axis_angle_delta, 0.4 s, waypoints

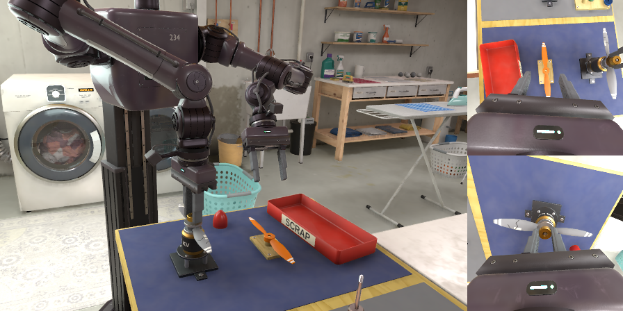R 476 -155 987, 0 0 -100, -99 11 0, 25. L 510 54 1035, 48 -27 -84, -49 -87 0, 58. Camera 1066 -602 1366, -69 66 -31, 68 73 3

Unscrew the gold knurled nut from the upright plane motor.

right position: 0.0 0.0 0.3; rotation: 0.00 0.00 1.00 50.9; gripper: 0.0
left position: 0.0 0.0 0.0; rotation: -0.81 -0.56 -0.20 0.1
